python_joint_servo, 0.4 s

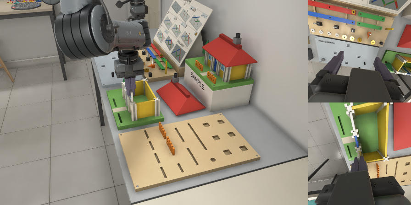R joints -7 34 -53 108 -47 -71 15, 163 -125 111, 0 0 -100, 100 -1 0, 5. L joints -22 -1 5 117 6 -94 -11, 300 280 196, 0 0 -100, 0 -100 0, 94. Torso joints 686. Base. Camera 2 -941 611, 24 80 -55, 95 -30 -1
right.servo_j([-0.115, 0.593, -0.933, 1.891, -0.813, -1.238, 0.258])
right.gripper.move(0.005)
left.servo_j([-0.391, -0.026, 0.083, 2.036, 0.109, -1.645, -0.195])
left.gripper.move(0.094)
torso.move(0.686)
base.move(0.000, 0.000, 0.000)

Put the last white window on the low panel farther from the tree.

right.servo_j([-0.064, 0.606, -1.022, 1.832, -0.699, -1.189, 0.217])
right.gripper.move(0.004)
